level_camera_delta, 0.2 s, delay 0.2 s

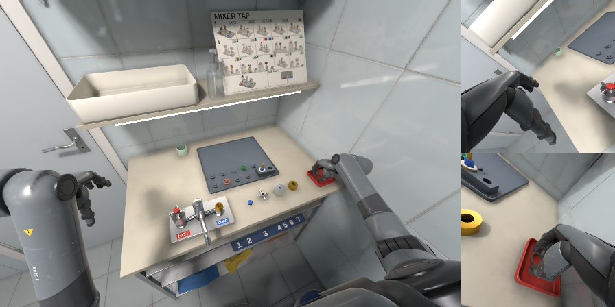R 443 659 545, -2 100 3, -24 -4 97, 25, tips 17 25 124, 25 67 125, 6 66 125, -14 43 56. L -367 409 249, 0 100 0, 26 0 -96, 96, tips 17 13 122, 29 -106 123, 6 -107 125, -18 -107 121. Base. Camera 681, 0 68 73, 100 0 0

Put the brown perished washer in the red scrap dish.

R500501500500500500501t500499500i500501500m500501500r500499501 L500500500 B500500500
